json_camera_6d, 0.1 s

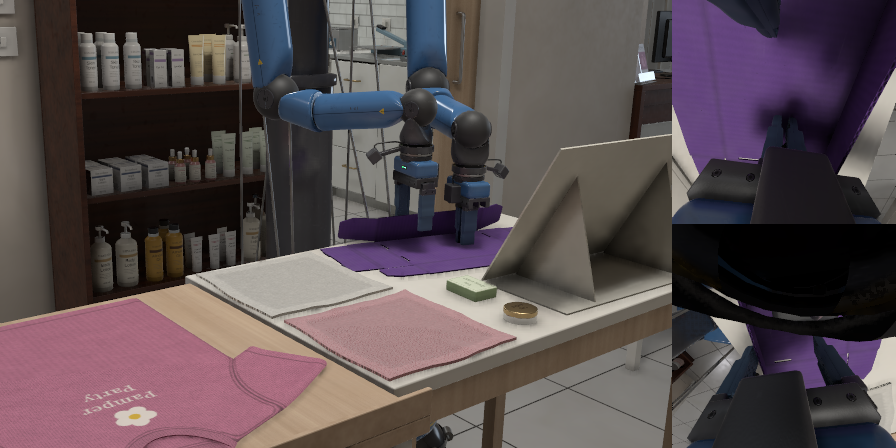R 155 -10 1720, -2 96 26, 42 25 -87, 80. L 264 28 1754, -2 97 26, -37 -24 90, 9. Base. Camera 1272, 2 -97 -26
{"right": {"position": [0.155, -0.010, 1.720], "rotation": [0.905, -0.096, 0.414, 0.425, 0.246, -0.871], "gripper": 0.080}, "left": {"position": [0.264, 0.028, 1.754], "rotation": [-0.930, 0.078, -0.360, -0.368, -0.245, 0.897], "gripper": 0.009}, "base": [0.000, 0.000, 0.000]}

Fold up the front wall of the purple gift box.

{"right": {"position": [0.151, -0.015, 1.729], "rotation": [0.905, -0.095, 0.415, 0.426, 0.247, -0.870], "gripper": 0.080}, "left": {"position": [0.265, 0.037, 1.757], "rotation": [-0.930, 0.079, -0.360, -0.368, -0.248, 0.896], "gripper": 0.008}, "base": [0.000, 0.000, 0.000]}
